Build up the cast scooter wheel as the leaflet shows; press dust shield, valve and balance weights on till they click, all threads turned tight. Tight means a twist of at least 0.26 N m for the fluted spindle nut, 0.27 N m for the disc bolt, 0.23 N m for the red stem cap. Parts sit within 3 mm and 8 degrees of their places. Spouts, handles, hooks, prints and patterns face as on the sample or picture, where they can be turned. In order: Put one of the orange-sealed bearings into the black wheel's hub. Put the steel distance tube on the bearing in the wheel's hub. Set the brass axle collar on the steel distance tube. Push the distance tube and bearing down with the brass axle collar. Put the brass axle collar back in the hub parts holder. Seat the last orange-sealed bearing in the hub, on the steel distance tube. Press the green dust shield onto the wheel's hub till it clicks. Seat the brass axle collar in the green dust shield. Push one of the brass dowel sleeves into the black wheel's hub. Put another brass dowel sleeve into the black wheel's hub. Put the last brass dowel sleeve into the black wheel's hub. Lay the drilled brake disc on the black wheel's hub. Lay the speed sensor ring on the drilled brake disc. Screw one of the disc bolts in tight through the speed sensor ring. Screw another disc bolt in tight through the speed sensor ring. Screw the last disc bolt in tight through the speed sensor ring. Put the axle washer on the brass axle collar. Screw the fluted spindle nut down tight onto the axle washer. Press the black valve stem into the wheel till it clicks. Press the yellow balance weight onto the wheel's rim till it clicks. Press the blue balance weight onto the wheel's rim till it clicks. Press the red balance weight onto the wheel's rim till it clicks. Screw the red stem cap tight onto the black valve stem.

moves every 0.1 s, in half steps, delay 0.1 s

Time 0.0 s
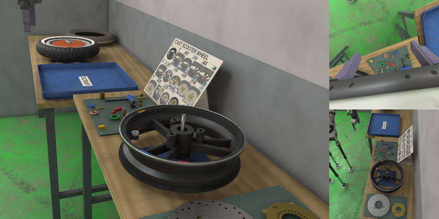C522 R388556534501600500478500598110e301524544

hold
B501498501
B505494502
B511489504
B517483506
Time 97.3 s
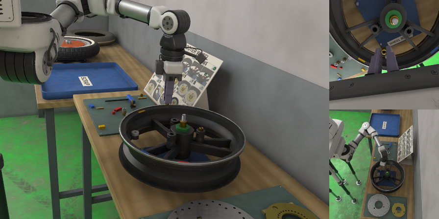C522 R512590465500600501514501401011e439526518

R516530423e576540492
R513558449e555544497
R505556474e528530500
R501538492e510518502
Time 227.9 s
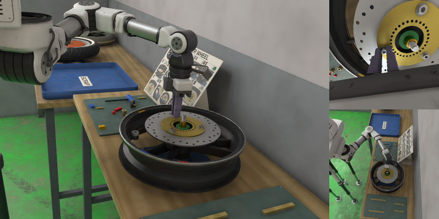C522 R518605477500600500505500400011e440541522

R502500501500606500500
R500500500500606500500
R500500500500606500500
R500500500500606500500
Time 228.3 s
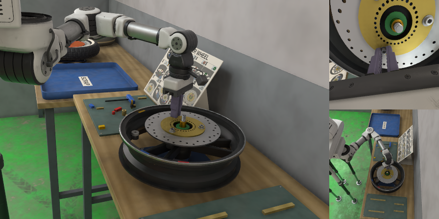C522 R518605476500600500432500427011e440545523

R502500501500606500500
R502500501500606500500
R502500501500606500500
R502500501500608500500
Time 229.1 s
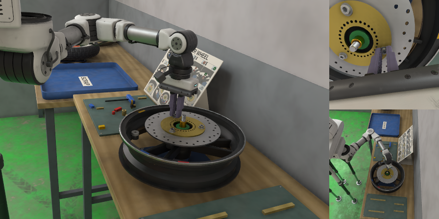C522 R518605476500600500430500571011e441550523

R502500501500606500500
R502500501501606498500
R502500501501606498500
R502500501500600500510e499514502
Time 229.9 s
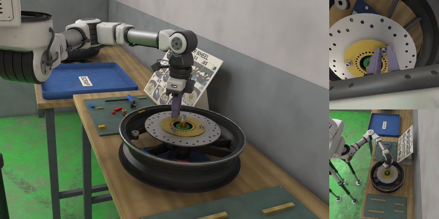C522 R519605477500600500531500595021e441554523

R500500500501450498500
R498500499500414500500
R500500500498398499500
R500500500498394499500
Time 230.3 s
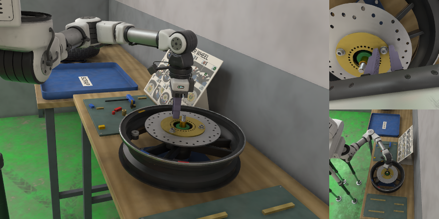C522 R519605477501600500477500597021e441552524

R498500499499394502500
R500500500499394502500e503496499
R500500500500394500500
R500500500500394500500
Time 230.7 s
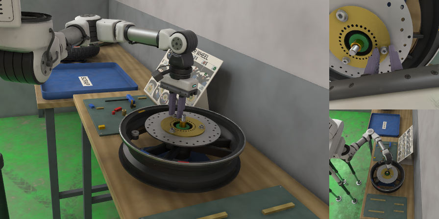C522 R518605477500600500414500551021e441550523

R500500500500396500500
R500500500500396500500
R500500500500394500500
R500500500500394500500e497496501
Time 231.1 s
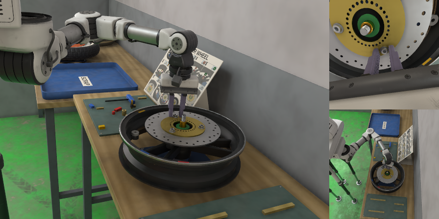C522 R518605477500600500403500475021e441547523

R500500500500394500500
R500500500500394500500
R500500500500394500500
R500500500501394498500
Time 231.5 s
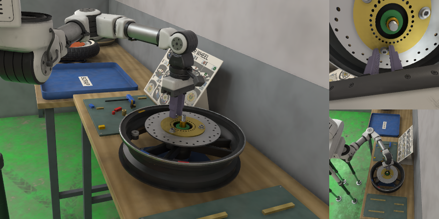C522 R518605477500600500442500418021e441546523

R500500500501394498500
R500500500500394500500
R500500500498394499500
R500500500498396499500
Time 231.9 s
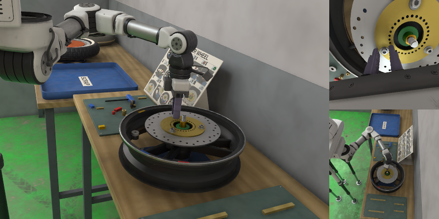C522 R519605477501600500528500404021e440541522

R500500500500396500500e499486497
R501500498500394500500
R500500500500394500500
R500498500500394500500
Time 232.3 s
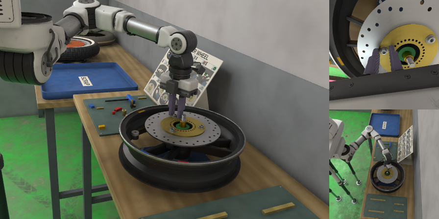C522 R519605477501600500588499453021e440537522

R500500500500394500500e501484496
R500500500500402500479
R500500500500436500500
R500500500500474500500
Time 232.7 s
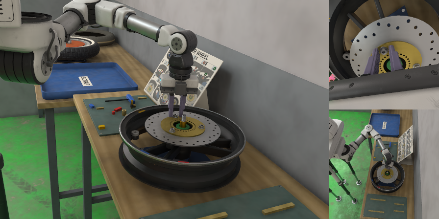C522 R519605477501600501598499518021e440534521

hold
hold
hold
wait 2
R500500500500544500500
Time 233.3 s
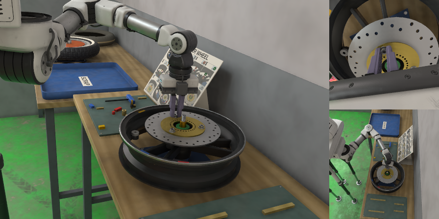C522 R518605477501600501598499520011e440534521

R500500500500590500500
R500500500500606500500
R500500500500606500500
R500500500500606500500
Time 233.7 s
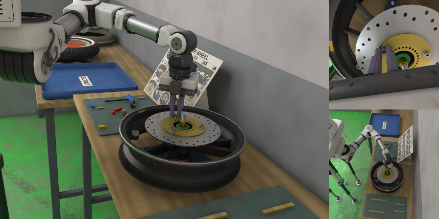C522 R518605476501600500586500450011e440537522

R500500500500606500500
R502500501500606500500
R502500501500606500500e503524503
R502500501500606500500
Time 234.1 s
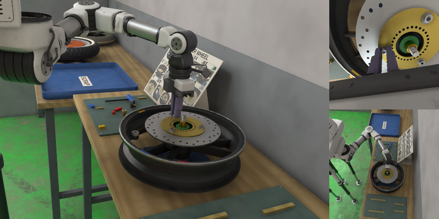C522 R518605476500600500524500403011e440542522

R502500501500606500500
R502500501500606500500
R502500501501606498500
R502500501501608498500
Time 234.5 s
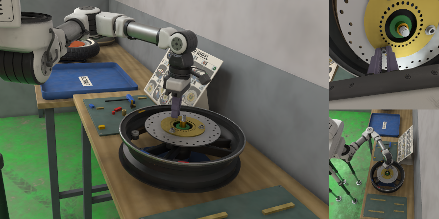C522 R518605476500600500447500415011e440545523

R502500501500608500500
R502500501500606500500
R502500501501606498500
R502500501501606498500
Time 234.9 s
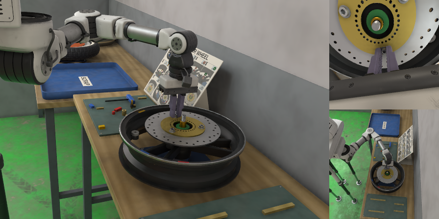C522 R518605476500600500402500479011e440548523

R502500501500606500500
R502500501500606500500
R502500501500606500500e502514501
R502500501501606498500
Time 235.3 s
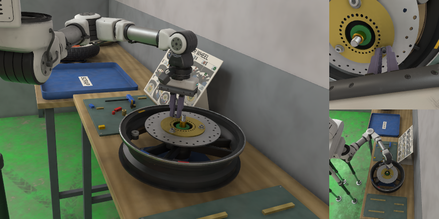C522 R518605476500600500417500556011e441550523

R502500501501608498500
R502500501501608498500
R502500501500606500500
R502500501500606500500
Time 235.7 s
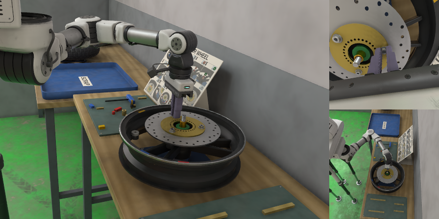C522 R518605476500600500483500599011e441552523

R502500501501600498510
R502500501501564498500
R502500501500524500500
R502500501500502500500
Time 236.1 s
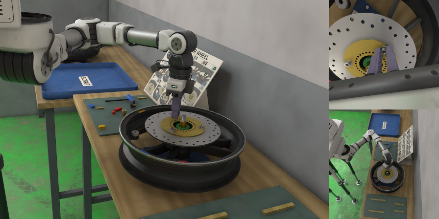C522 R518605476500600500532500595014e441553523

R502500501501488498500
R500500500501452498500
R498500499500414500500e500500500
R498500499500396500500
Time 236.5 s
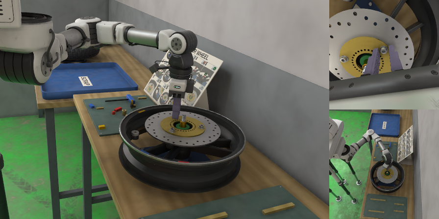C522 R518605477501600500497500600021e441553523

R500500500500394500500
R500500500498394499500
R500500500498394499500
R500500500500394500500
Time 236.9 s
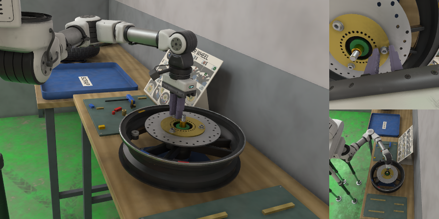C522 R518605477501600500426501568021e440551523

R500500500500396500500
R500500500500396500500e500498500
R500500500498394499500
R500500500498394499500
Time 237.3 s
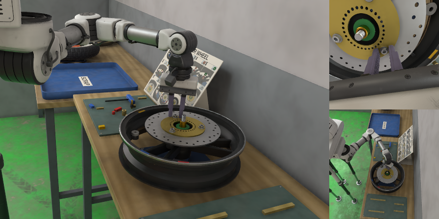C522 R519605476501600500400501495021e440549523

R500500500500394500500
R500500500500394500500
R500500500500394500500
R500500500500394500500
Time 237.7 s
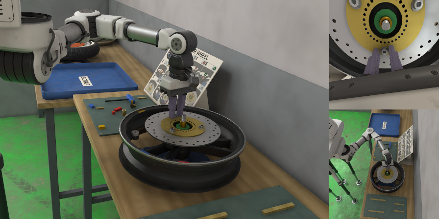C522 R518605477501600501434501425021e440546523

R500500500498394499500
R500500500498394499500
R500500500500396500500e501490498
R500500500500396500500
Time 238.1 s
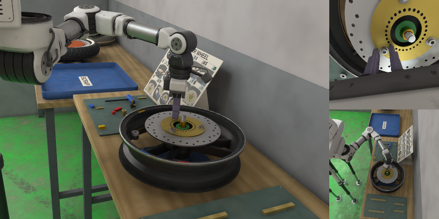C522 R519605477501600500508500400021e440543523

R500500500500394500500
R500500500500394500500
R500500500500394500500
R500500500500394500500
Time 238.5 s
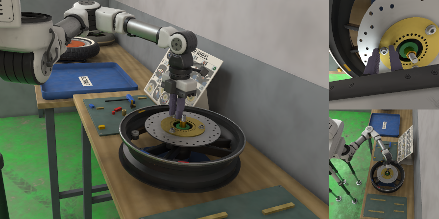C522 R519605477501600500577500436021e440539522

R500500500500394500500e499486497
R500500500500394500500
R500500500500402500479
R500500500500438500500
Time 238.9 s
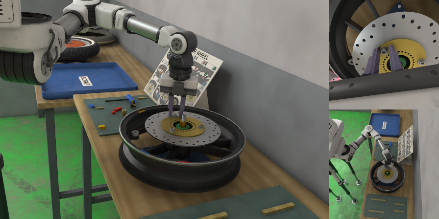C522 R519605477500600501600499508021e440535521

R500500500498474499500
R500500500
hold
hold
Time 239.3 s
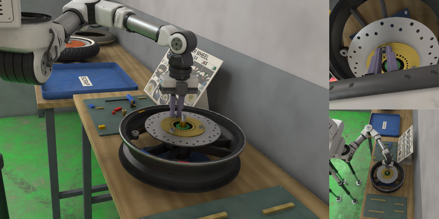C522 R518605476501600500598499520011e440534521

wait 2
R500500500502544501500
R500500500502590501500
R500500500500606500500
R502500501500606500500
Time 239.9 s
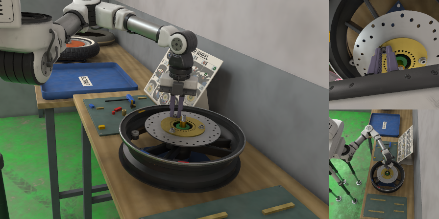C522 R518605476500600501595500468011e440537521

R502500501500606500500
R502500501500606500500
R502500501500606500500e500524504
R502500501500606500500
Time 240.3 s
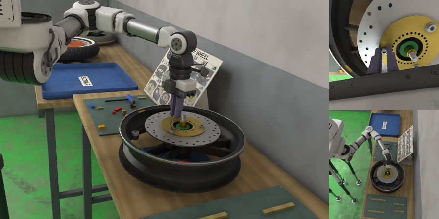C522 R518605477500600500543500409011e440541522

R502500501500606500500
R502500501500606500500
R502500501500606500500
R502500501500606500500
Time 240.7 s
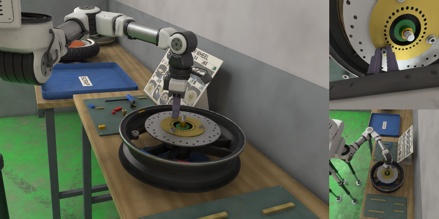C522 R518605477500600501465501406011e440545523

R502500501500606500500
R502500501500606500500
R502500501500606500500
R502500501500606500500
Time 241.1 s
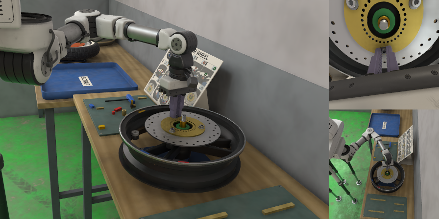C522 R518605477500600501408501460011e441547523

R502500501500606500500
R502500501500606500500
R502500501500606500500
R502500501500606500500
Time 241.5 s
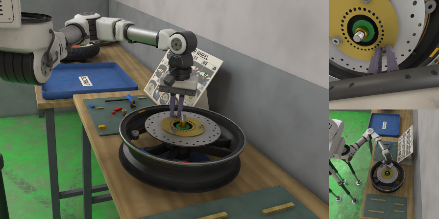C522 R518605476501600500408500538011e441550523

R502500501500606500500
R502500501500606500500
R502500501500606500500
R502500501500606500500
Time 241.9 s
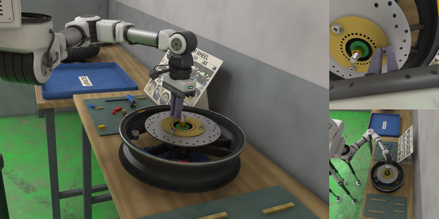C522 R518605476500600500454500589011e441551523

R502500501500606500500
R502500501501600498510
R502500501501564498500
R502500501500526500500e499510502
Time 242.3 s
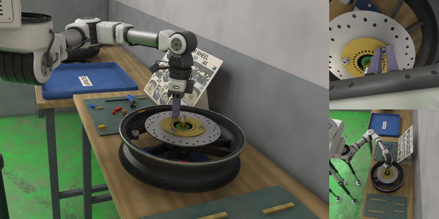C522 R518605476501600500529500596011e441553524

R502500501500504500500
R502500501500488500500
R498502499500450500500
R500500500500414500500
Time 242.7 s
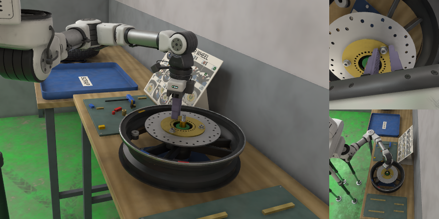C522 R519606477500600500516500599021e441554524

R500500500500398500500
R500500500500394500500
R500500500500394500500
R500500500500394500500
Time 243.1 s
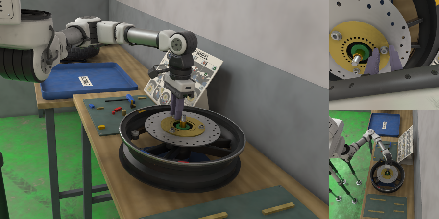C522 R519606477500600500441500581021e441551523

R500500500500394500500
R500500500500394500500
R500500500500394500500
R500500500498394499500
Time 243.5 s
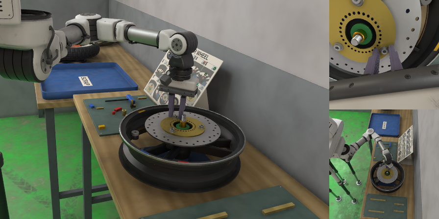C522 R519606477500600501401500514021e441549523

R500500500498394499500e496500500
R498500499500394500500
R500498500500396500500
R500498500500396500500
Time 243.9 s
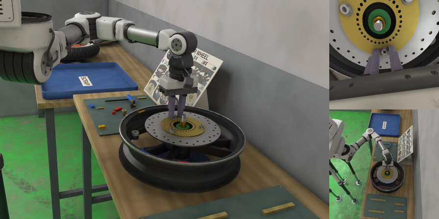C522 R519605477501600500421501439021e440547523

R500500500500394500500
R500500500500394500500
R500500500500394500500
R500500500500394500500e498492499
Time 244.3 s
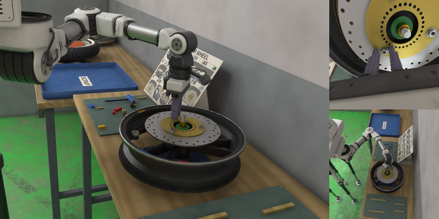C522 R519605477500600500488500401021e440544523

R500500500500394500500
R500500500500394500500
R500500500500394500500
R500500500500394500500
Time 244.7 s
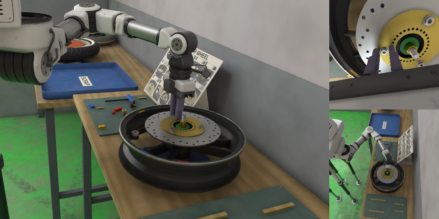C522 R518605477500600500563500422021e440541522

R500500500500396500500
R500500500500396500500e499486497
R500500500500394500500
R500500500500400500479
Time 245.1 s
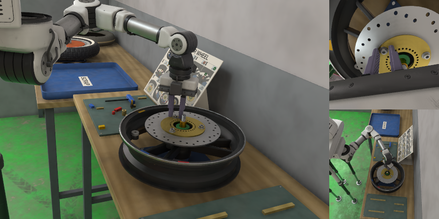C522 R519605477500600500598500481021e440538522

R500500500500436500500
R500500500500474500500
hold
hold
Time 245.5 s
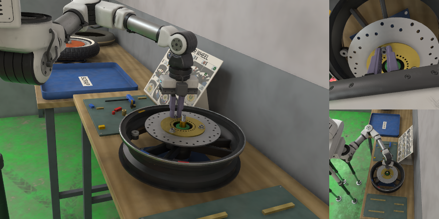C522 R518605477500600500598500521011e440535521

hold
hold
R500500500500544500500
R500500500500586500500
R500500500500602500500
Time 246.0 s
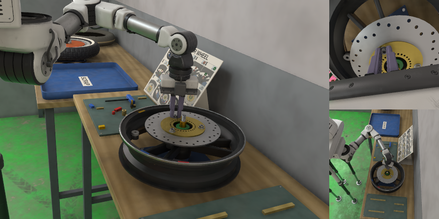C522 R518605477500600500599500489011e440536521

R500500500500602500500e500526506
R500500500500602500500
R500500500500602500500
R500500500500602500500
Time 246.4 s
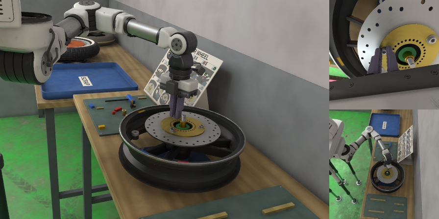C522 R518605477500600500563500423011e440541522

R500500500500602500500
R500500500500602500500
R500500500500602500500
R500500500500604500500
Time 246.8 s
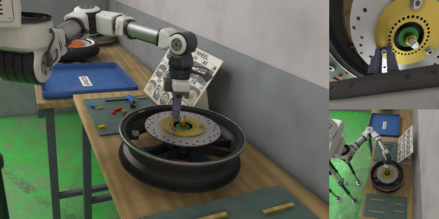C522 R518606477500600500492500400011e440544523

R500500500500604500500
R500500500500602500500
R500500500500602500500
R500500500500602500500
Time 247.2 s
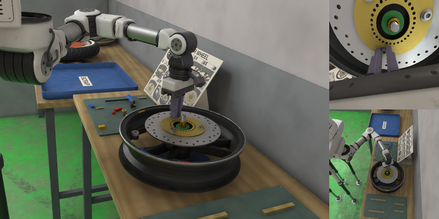C522 R518606476501600500424501435011e440547523

R502500501500602500500
R502500501500602500500
R502502501500598500500e502516501
R502510501500576500500
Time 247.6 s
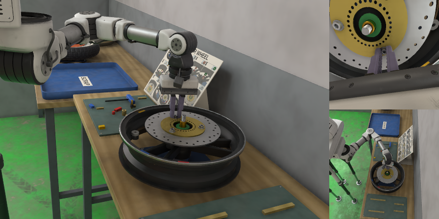C522 R518606476500600500400500505011e441549523

R502518501500550500500
R502528501500538500500
R502536501500536500500
R502538501500532500500
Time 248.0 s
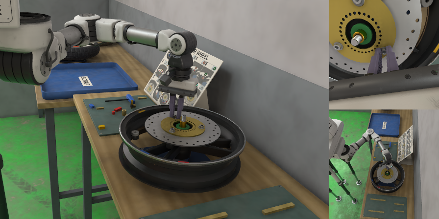C522 R518606476501600501407501538011e441551523

R502538501499526502500
R502538501499524502500
R502538501499526502500
R502538501499526502500
